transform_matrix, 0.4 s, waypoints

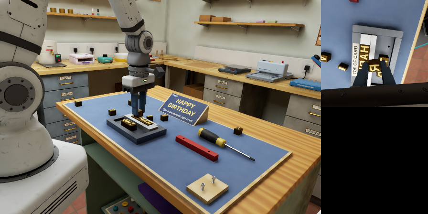R 410 -134 90, 0 -1 -100, -95 31 -1, 25. Base. Camera -251 -420 360, 90 28 -33, 32 -95 5
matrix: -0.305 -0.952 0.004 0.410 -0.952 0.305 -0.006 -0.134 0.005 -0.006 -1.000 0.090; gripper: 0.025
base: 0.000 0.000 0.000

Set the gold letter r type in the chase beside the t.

matrix: -0.498 -0.867 0.000 0.379 -0.867 0.498 -0.004 -0.142 0.003 -0.002 -1.000 0.075; gripper: 0.019
